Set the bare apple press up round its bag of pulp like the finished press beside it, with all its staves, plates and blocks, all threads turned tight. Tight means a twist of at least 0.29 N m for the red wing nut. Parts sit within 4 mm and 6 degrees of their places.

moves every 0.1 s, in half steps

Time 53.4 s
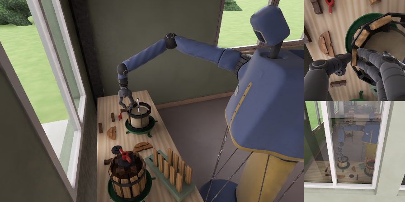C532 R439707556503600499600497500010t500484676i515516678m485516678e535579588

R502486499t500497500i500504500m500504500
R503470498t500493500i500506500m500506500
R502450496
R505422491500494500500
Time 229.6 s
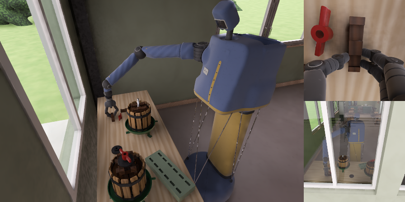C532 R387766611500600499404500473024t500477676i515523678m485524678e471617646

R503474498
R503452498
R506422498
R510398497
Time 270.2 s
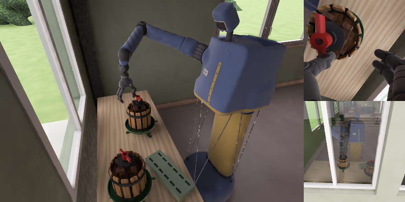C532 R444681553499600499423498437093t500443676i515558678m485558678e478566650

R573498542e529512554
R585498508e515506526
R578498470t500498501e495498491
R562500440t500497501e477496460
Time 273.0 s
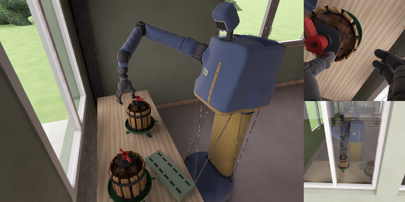C532 R442683550499600499423499437093t500442676i515558678m485558678e476566646

R553498563e535514569
R575498536e527512552
R584498501e511506521
R579498465t500498500e492498486
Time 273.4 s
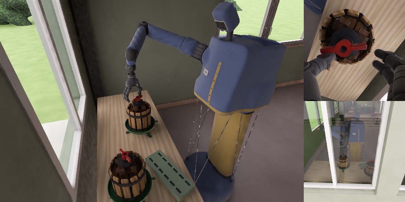C532 R457683555498600499423498436093t500442676i515558678m485558678e482567657

R558500438e476492455
R526500419t500497500e465492431
R493498419e465494431
R459498430e469498433
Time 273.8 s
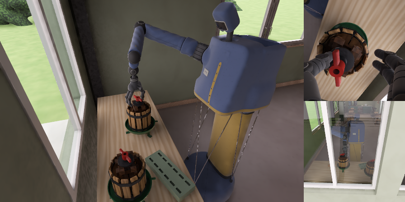C532 R460684540499600500423499436097t500438676i515558678m485558678e475564644

R436498456e479504456
R423498489t500502500e491508485
R424498523t500503500e504510515
R441498555e516512543
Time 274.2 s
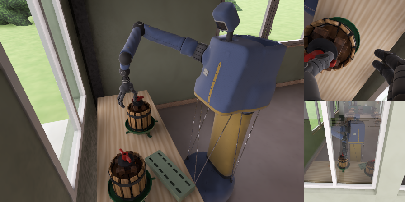C532 R444684540499600499423499437096t500439676i515558678m485558678e473565638

R472498575t500503500e525516562
R507498581e534514577
R539498571e536514573
R568498549e531510557
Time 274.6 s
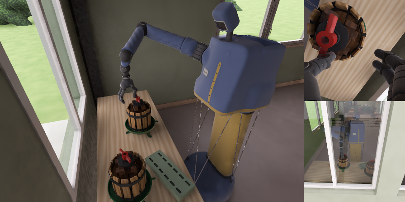C532 R446684555499600499423498437092t500443676i515558678m485558678e479567652

R583498517e518506534
R584498481t500498501e501502502
R567500449t500497501e482496471
R541500426e468494442
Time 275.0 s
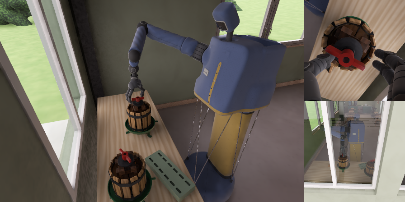C532 R461685550498600499423498436095t500440677i515558678m485558678e480566653

R508498415e462492428
R473498422e465496428
R446500443t500501499e474502447
R426498473e486506473
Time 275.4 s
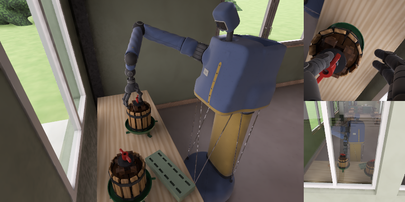C532 R454685537499600500423499436097t500438677i515558678m485558678e473564638

R425498507e498510501
R437496543t500503500e511512534
R460498553e516512543
R483498533t500502500
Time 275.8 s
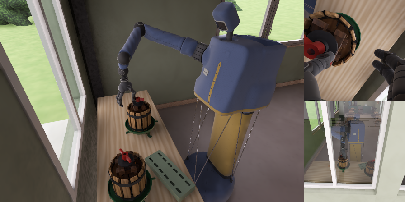C532 R442685544499600499423499437094t500441677i515558678m485558678e474566642

hold
R504496495
hold
Rt500499500
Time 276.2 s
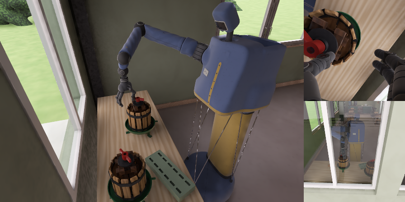C532 R442685544499600499423499436094t500441676i515558678m485558678e474566643

hold
R504496502
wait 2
R502496499
hold
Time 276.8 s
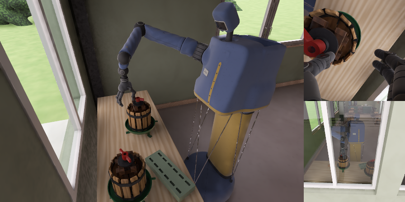C532 R442685545499600499423499436094t500441676i515558678m485558678e474566643

R503496500
R505498516
R506498538
R515498549
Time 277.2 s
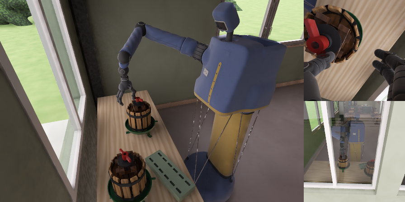C532 R443685549499600499423499437094t500441677i515558678m485558678e476566647

R527498548
R533498533e520504535
R530498520t500498500
R527498509
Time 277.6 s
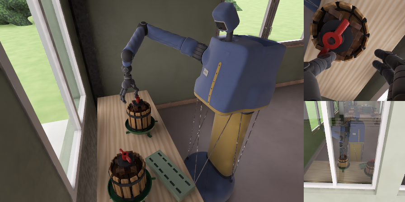C532 R448685556498600499423498436091t500444677i515558678m485558678e480567654

R525498506
R518498504t500493500
Rt500491500
Rt500488500
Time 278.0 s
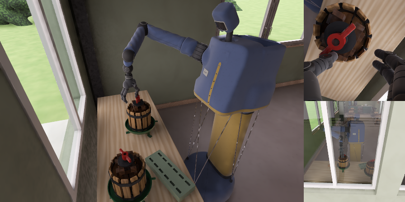C532 R449685556499600499423499436087t500448677i515558678m485558678e481567656

Rt500486500
Rt500485499
Rt500484499
Rt500484499
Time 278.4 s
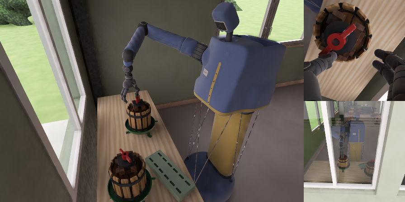C532 R449685556499600499423499436090t500446677i515558678m485558678e481567656

R504494499t500483498
R495488496t500483498
R492468496500502500500t500484498
R498434497e511472504
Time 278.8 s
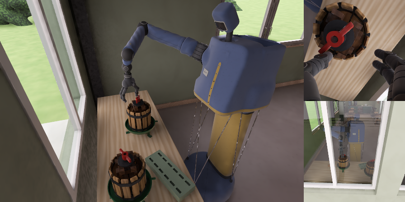C532 R448681557499600499423498436102t500434676i515558678m485558678e481566656

R516412495e518460507
R538406494t500501500e521460511
R561424491t500510501e520470513
R580444492t500511501e518478514
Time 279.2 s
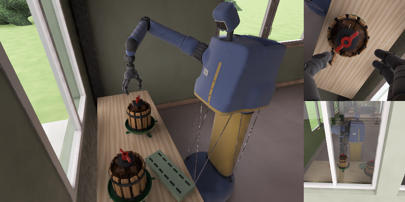C532 R456664556498600499423498437100t500435676i515558678m485558678e486558658

R594458491t500508501e518484514
R600464492e517484512
R601468490e515484509
R600468489e513482507
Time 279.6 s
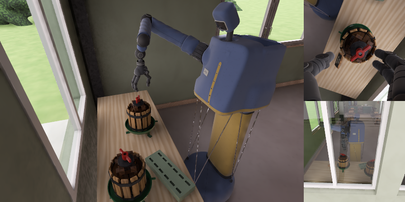C532 R476657554498600499423498437095t500440677i515558678m485558678e489553660

R588472490e515478503
R567478492e518466501
R541486494e518468501
R519492495
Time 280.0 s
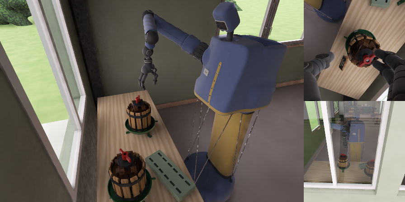C532 R488654553498600499423498437095t500440677i515558678m485558678e492546659

hold
hold
hold
hold
hold
